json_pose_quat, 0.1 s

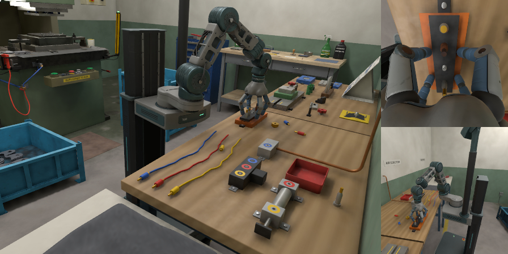R 314 322 42, -1 0 -100, 84 -54 0, 83, tips 0 -51 157, 51 0 157, 0 51 157, -51 0 157. Base. Camera 1023 -812 492, -66 65 -39, 68 73 5
{"arm": {"position": [0.314, 0.322, 0.042], "rotation": [0.001, 0.878, 0.479, -0.003], "gripper": 0.083, "thumb": [0.000, -0.051, 0.157], "index": [0.051, 0.000, 0.157], "middle": [0.000, 0.051, 0.157], "ring": [-0.051, 0.000, 0.157]}, "base": [0.000, 0.000, 0.000]}

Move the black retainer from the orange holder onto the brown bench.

{"arm": {"position": [0.314, 0.322, 0.043], "rotation": [0.000, 0.878, 0.479, -0.003], "gripper": 0.077, "thumb": [0.000, -0.046, 0.157], "index": [0.046, 0.000, 0.157], "middle": [0.000, 0.046, 0.157], "ring": [-0.046, 0.000, 0.157]}}
